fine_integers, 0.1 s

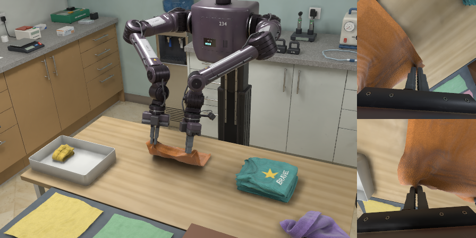R 615 -84 133, 34 0 -94, -34 93 -13, 4. L 606 75 124, 34 1 -94, 66 71 25, 3. Base. Camera 1771 708 985, -76 -44 -47, -47 88 -5
61454,-8372,13263,-5101,27483,-945,423,60557,7534,12426,10763,25977,1985,331,0,0,0

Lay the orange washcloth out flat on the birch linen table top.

61572,-8360,13076,-5113,27488,-937,403,60749,7554,12289,10746,25981,1849,401,-25,1,0
